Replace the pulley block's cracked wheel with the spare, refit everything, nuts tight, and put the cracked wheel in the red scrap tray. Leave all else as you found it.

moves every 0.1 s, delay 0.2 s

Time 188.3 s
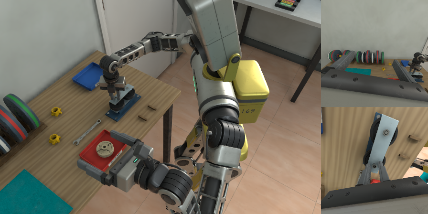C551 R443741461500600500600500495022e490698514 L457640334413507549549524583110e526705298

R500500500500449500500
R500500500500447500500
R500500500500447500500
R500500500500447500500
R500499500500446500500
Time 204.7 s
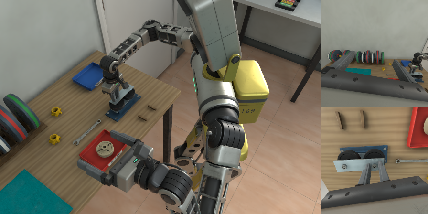C551 R443741461500600500478500402022e487684518 L457640334413507549549524583110e526705297

R500500500500450500500
R500500500500469500500
hold
hold
hold
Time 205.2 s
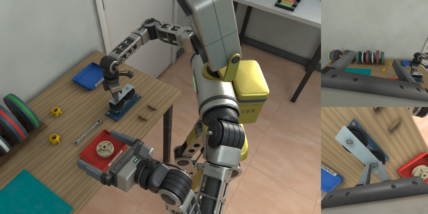C551 R443741461500600500545500411022e486682518 L457640334413507549549524583110e526705297

R500500500500500500478
hold
R500500500
hold
R500500500500512500500
R500500500500534500500
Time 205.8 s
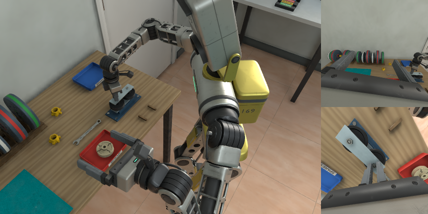C551 R443741461500600500545500411012e486682518 L457640334413507549549524583110e526705297

R500500500500548500500
R500500500500552500500e500500500
R500500500500553500500
R500500500500553500500
R500500500500553500500
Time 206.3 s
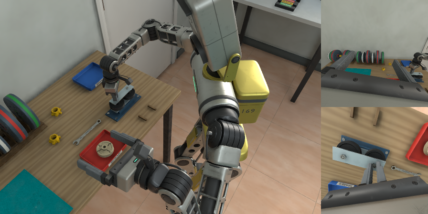C551 R442741461500600500474500403012e487683518 L457640334413507549549524583110e526705298

R500500499500553500500
R500500499500553500500
R500500499500553500500
R500500499500553500500
R500500499500553500500
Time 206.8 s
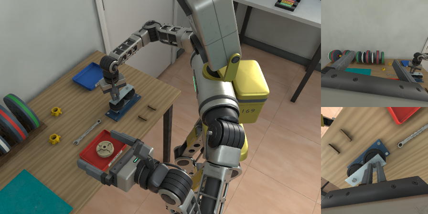C551 R443741461500600500404500470012e487686518 L457640334413507549549524583110e526705298

R500500499500554500500
R499500499500554500500
R499500499500553500500
R499500499500553501500
R499500499500553501500
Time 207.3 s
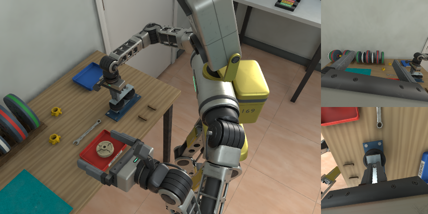C551 R443741461500600500424500565012e488689517 L458640334413507549549524583110e526705298

R499500500500553500500
R499500500500553500500
R499500500500553501500
R499500500500553501500
R499500500500553500500
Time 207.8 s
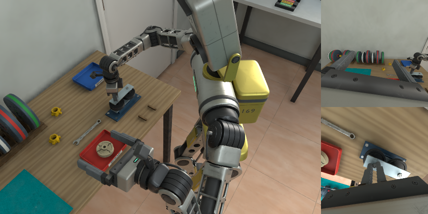C551 R443741461500600500514500599012e489692516 L458640334413507549549524583110e526705298

R499500500500554500500
R499500500500554500500
R499500500500553500500
R499500500500553500500
R499500500500541500500
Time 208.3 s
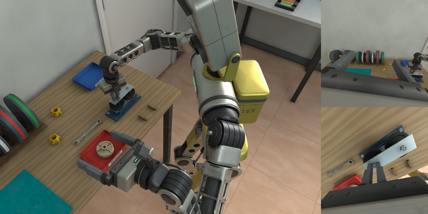C551 R443741461500600500591500540012e490696515 L457640334413507549549524583110e526705298

R500500500501520500500
hold
R500500500500500500500
hold
R500500500500500500510
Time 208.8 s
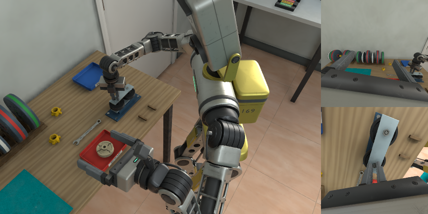C551 R443742461500600500600500494012e490698514 L457640334413507549549524583110e526705298

hold
hold
hold
R500500500500488500500
R500500500500466500500
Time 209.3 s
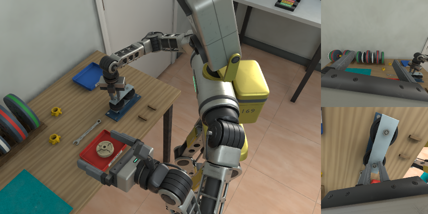C551 R443741461500600500600500494022e490698514 L457640334413507549549524583110e526705298

R499500500500452500500
R500500500500448500500
R500500500500447500500
R500500500500446500500
R500500500500447500500
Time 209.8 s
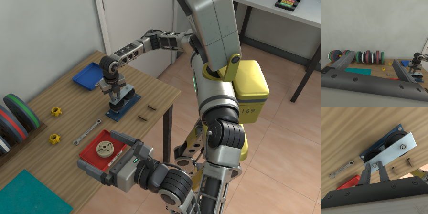C551 R442742461500600500572500570022e489694515 L457640334413507549549524583110e526705298

R500500500499447500500
R500500500500447500500
R500500500500447500500
R500500500500447500500
R500500501500447500500
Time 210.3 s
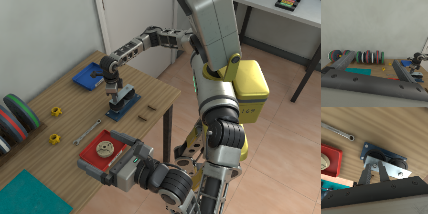C551 R442742461500600500479500598022e488691516 L457640334413507549549524583110e526705298

R500500500500447500500
R500500500500447500500
R500499500500447500500
R500500500500446500500
R500500500500446500500
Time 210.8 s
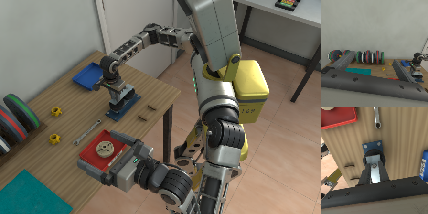C551 R443741461500600500406500535022e488688517 L457641334413507549549524583110e526705298

R500500500500447500500
R500500500500447500500
R500500500500447499500
R500500500500447499500
R500500500500447500500
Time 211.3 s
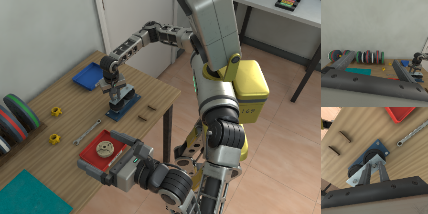C551 R442741461500600500421500439022e487685518 L457640334413507549549524583110e526705298

R500500500500447500500
R500500500500447500500
R500500500500447500500
R500499500500447500500
R500500500500459500500
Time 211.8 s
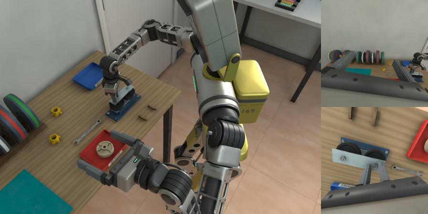C551 R442741461500600500509500400022e486683518 L457641334413507549549524583110e526705298

R500500500500480500500
hold
hold
R500500500500500500478
hold
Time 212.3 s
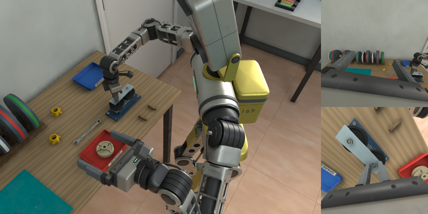C551 R442741461500600500545500411022e486682518 L457640334413507549549524583110e526705298

hold
hold
hold
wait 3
R500500500500504500500
R500500500500522500500e499497500
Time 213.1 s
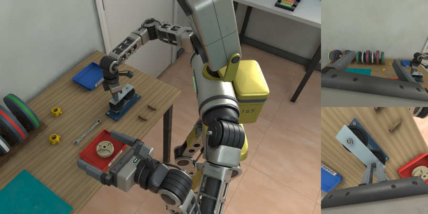C551 R442741461500600500545500411012e486682518 L457640334413507549549524583110e526705298

R500500500500541500500
R500500500500549500500
R500500500500551500500
R500500500500551500500
R500500500500551500500
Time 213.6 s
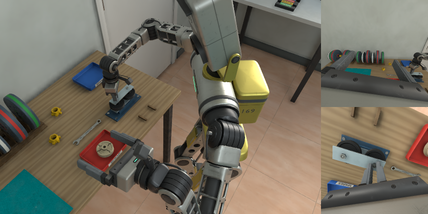C551 R442741461500600500476500403012e486683518 L457640334413507549549524583110e526705297

R500500499500551500500
R500500499500551500500
R500500499500551500500
R500500499500551500500
R500500499500551500500
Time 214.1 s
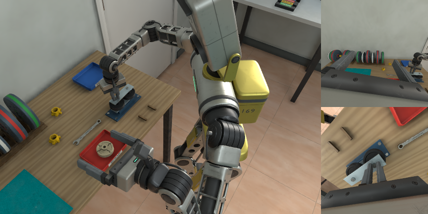C551 R443741461500600500407500465012e487685518 L457640334413507549549524583110e526705297

R500500499500551500500
R500500499500551500500
R499500499500551500500
R499500499500551500500
R499500499500551501500
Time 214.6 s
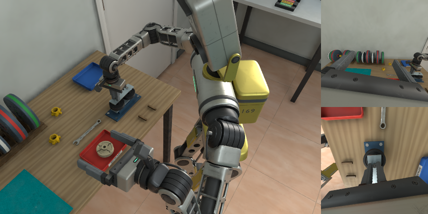C551 R443742461500600500418500557012e488688517 L457640334413507549549524583110e526705297

R499500499500552501500
R499500499500552500500
R499500499500551500500
R499500500500551500500
R499500500500551500500
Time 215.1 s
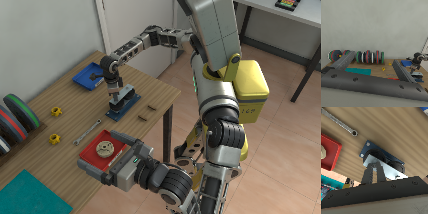C551 R443742461500600500501500600012e488691516 L458640334413507549549524583110e526705297

R499500500500551500500
R499500500501551500500
R499500500501551500500
R499500500500552501500
R499500500500549501500
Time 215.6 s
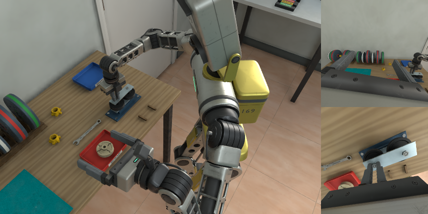C551 R443742461501600500582499557012e489695515 L457640334413507549549524583110e526705297

R499500500500531500500
hold
hold
hold
R500500500500501500510
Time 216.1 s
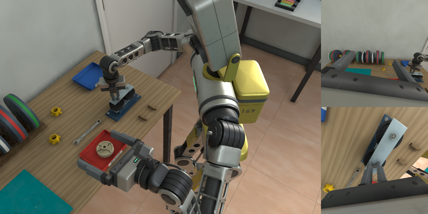C551 R443742461500600500599500514013e490697514 L458640334413507549549524583110e526705297

R500500500500501500509
hold
R500501500
R500496499500499500500
R499487499500498500500
R494483494500487500500
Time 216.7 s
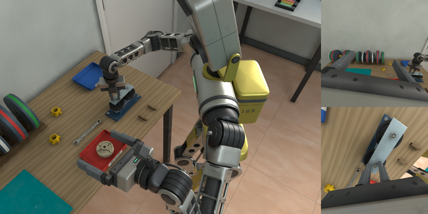C551 R442741461500600500599500514022e489697514 L457640334413507549549524583110e526705297

R485488485500470500500
R478497479500457500503
R476504476500451500500
R475509475500448500500
R474512475499448501500
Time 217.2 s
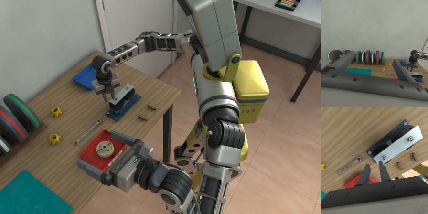C551 R434737453501600500575499566025e481693506 L457641334413507549549524584110e526705297

R474514475499448501503
R475516475500448501500
R475517474500448501500
R475519474499448500500
R475520476499450500503
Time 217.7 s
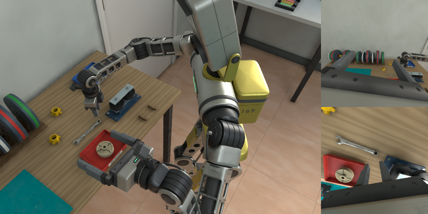C551 R420745439500600500486500599028e472690488 L457640334413507549549524584110e526705297

R477521478500454501500
R482519483500464501500
R489516489499476501500
R494510494499487501500
R498505498
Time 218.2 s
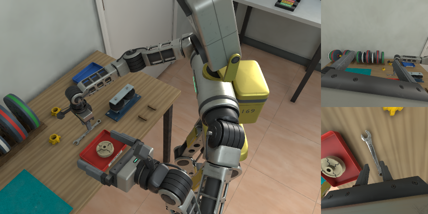C551 R410755428500600500423500563031e469689468 L457641334413507549549524584110e526705297

hold
hold
hold
hold
R500507501
R500513503500499500500
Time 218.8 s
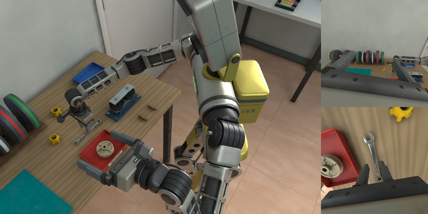C551 R409756428500600500420500560031e469689466 L457640334413507549549524583110e526705297

R500515502
R500514501
R500512500
R500510501
R500506500
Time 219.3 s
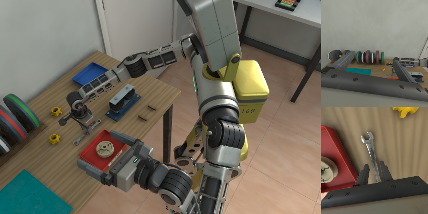C551 R409764429500600500419500559031e470692464 L457641334413507549549524583110e526705297

hold
R500500500
R500500500500500500469
hold
hold
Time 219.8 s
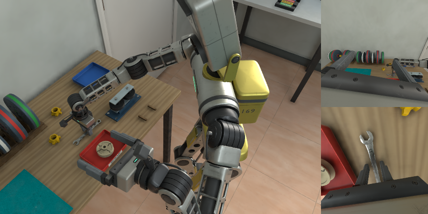C551 R409765429500600500419500559017e470692463 L457640334413507549549524583110e526705297

hold
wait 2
R501491501
R502480502500501500500
R503472504
R507468506500502500500
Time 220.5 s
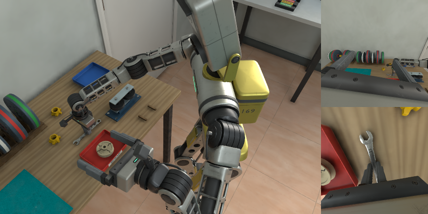C551 R409762429500600500420500559012e470691466 L457641334413507549549524583110e526705297

R513464511500503499500
R519463517500505499500
R525465522500506500500
R530469527500507499500
R534474530500509499500
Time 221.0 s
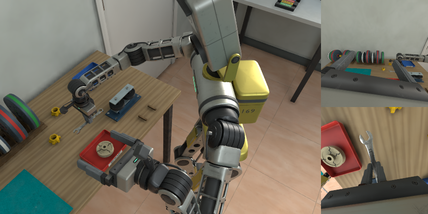C551 R416744435499600500424500564012e470686486 L457641334413507549549524583110e526705298

R536478532500510499500
R538483534500510499500
R539487534500509499500
R539491534500510499500
R539493535500510499500
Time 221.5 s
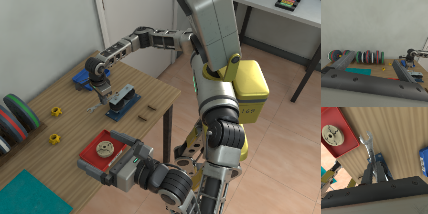C551 R435731452499600500436500576012e481683511 L457641334413507549549524583110e526705298

R540496535500510499500
R540499535500510499500
R540502535500510499500
R539505535500510499500
R537509533500510499500
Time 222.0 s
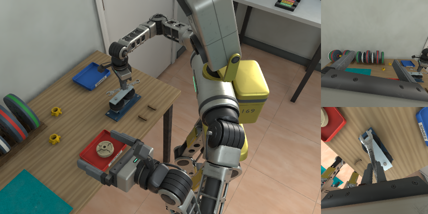C551 R457729471499600500451500587012e502680531 L457641334413507549549524583110e526705298

R533513530500509500500
R525516522500506500500
R516517514500504500500
R508516507
R503513503
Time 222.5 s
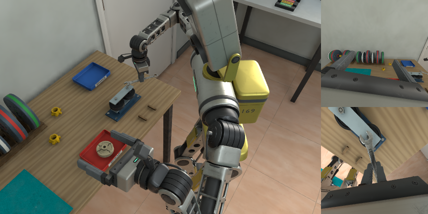C551 R474735487500600500465500594012e522673541 L458640334413507549549524583110e526705297

R500510501
R499508500
R500505500
hold
hold
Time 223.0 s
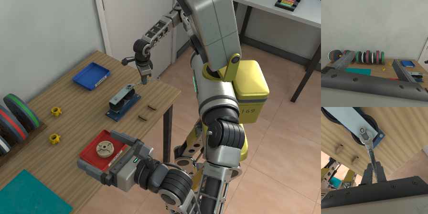C551 R476741488500600500466500594012e523674541 L457641334413507549549524583110e526705297

R500500500
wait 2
R500493500
R499485502500498499500
R493484509500486499500
R487487516500474500500
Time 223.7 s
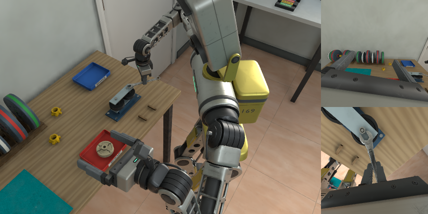C551 R475738488500600500464500593012e523673541 L457641334413507549549524583110e526705297

R485493519500470500500
R486500518500472500500
R491505512500480500500
R496509506500490501500
R499510502500496501500
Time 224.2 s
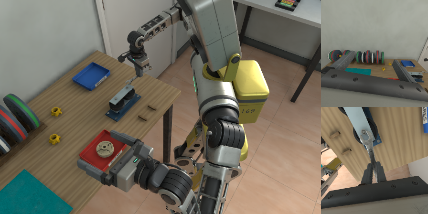C551 R469736497501600500426500567012e524671542 L457641334413507549549524583110e526705297

R500509500
R499509499
R500508500
hold
R500501500
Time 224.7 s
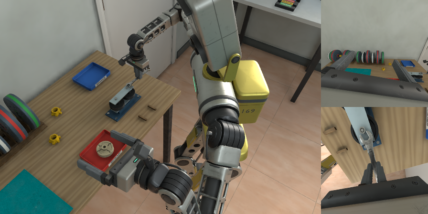C551 R468741497500600500424500565012e524673541 L457641334413507549549524583110e526705297

hold
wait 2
R502500497500504499500
R503500494500507499500
R501500493
R497500493
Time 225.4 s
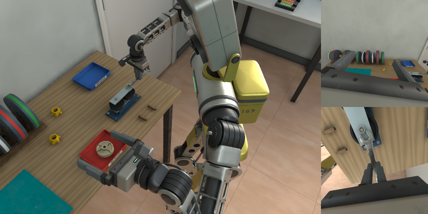C551 R469742496500600500426500568012e523673541 L457640334413507549549524583110e526705297

R496500492500500500500
R497500493
R498500496
hold
R500500498500501500500
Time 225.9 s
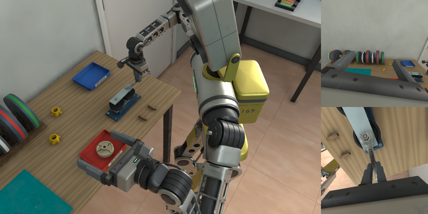C551 R468742493500600500428500570012e521675540 L457641334413507549549524583110e526705297

R501499497500503500500
R502500497500504500500
R502500496500505500500
R503500495500507500500
R504500494499510500500
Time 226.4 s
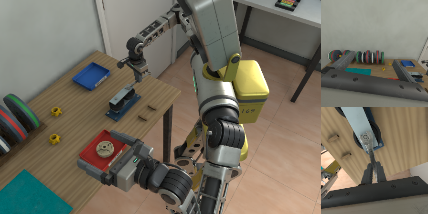C551 R468742492500600500432500573012e520675540 L457640334413507549549524583110e526705297

R505500491499514500500
R506500489500517500500
R506500488500518500500
R506500487499518500500
R505500486499519500500
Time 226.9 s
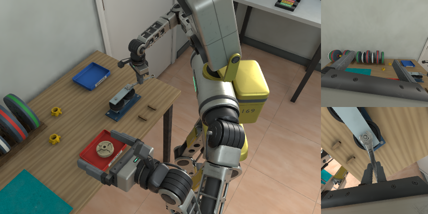C551 R471742489500600501451499587012e520676540 L458640335413507549549524583110e526705297

R504500486499519500500
R503500486499519500500
R502500485499519500500
R501500485499519500500
R500499484499519500500e490505496
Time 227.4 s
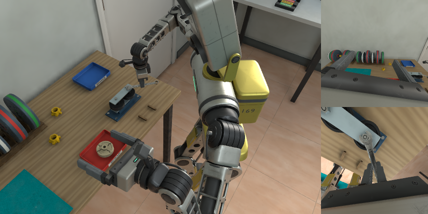C551 R473742483500600501483499599013e517679538 L457640335413507549549524583110e526705297

R499499484499519500500e489503496
R498499484499520500500
R497500484498520501500
R496500484498520501500
R495499484498520501500
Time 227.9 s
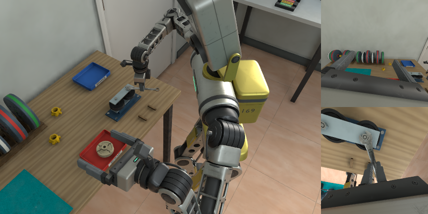C551 R474742476501600501518498598013e511682536 L458640335413507549549524583110e526705297

R493499484498520501500
R492499484498520501500
R491499485498520501500
R490499485498521501500
R489499486498521501500
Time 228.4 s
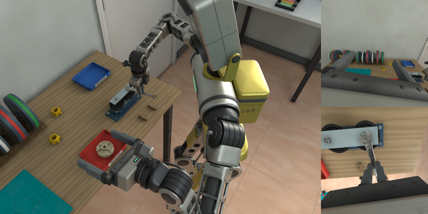C551 R472742470501600501549498587013e506686532 L458640335413507549549524583110e526705297

R489499487498518501500
R489499489498515502500
R490499491498512502500
R491499492498509502500
hold
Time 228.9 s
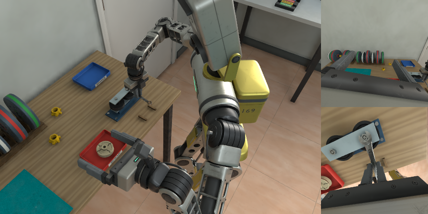C551 R469742466502600501571498570013e502689529 L458640335413507549549525583110e526705297

R493499495498504502500
hold
hold
R497499497498500502500
R499499499498498502500
R500499500498497502500
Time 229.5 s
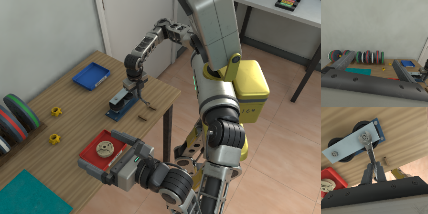C551 R468742466502600501573498569013e501689528 L458640335413507549549524583110e526705297

R501499501499497501500
R502500500500497500500
R504500499500498500500
R506500497
R508500497500499500500
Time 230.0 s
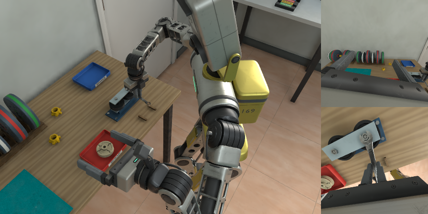C551 R470742465500600500570500572012e503688529 L457640334413507549549524583110e526705297

R508500496
R507500497
R505499498
hold
R500500500
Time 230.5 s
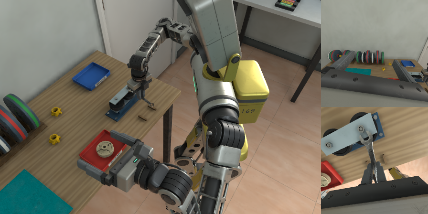C551 R473742464500600500569500573012e503689529 L457640334413507549549524583110e526705297

hold
R499499500
R499491500500499500500
R498482500500495500500
R491477500500482500500
R484476501500467500500
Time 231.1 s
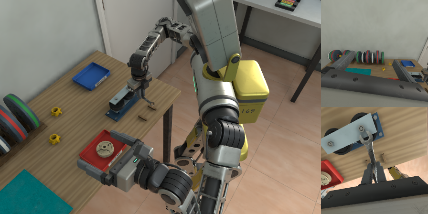C551 R473738464500600500567500575012e502687529 L457640334413507549549524583110e526705297

R478480501500457500500
R475486501500452500500
R474490501500449500500
R474493500500448500500e488492494
R474495500500449501500
